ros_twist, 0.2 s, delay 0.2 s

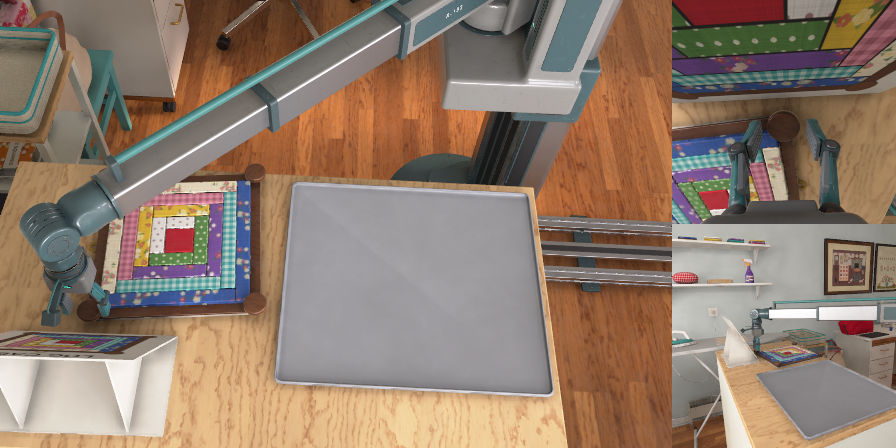R 812 709 46, 0 9 -100, 100 0 0, 56. Camera 373 1256 1220, -1 -54 -84, -100 -3 3

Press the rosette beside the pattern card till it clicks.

twist: {linear: {x: 0.001, y: 0.000, z: -0.002}, angular: {x: 0.00, y: 0.00, z: 0.00}}
gripper: {position: 0.056}
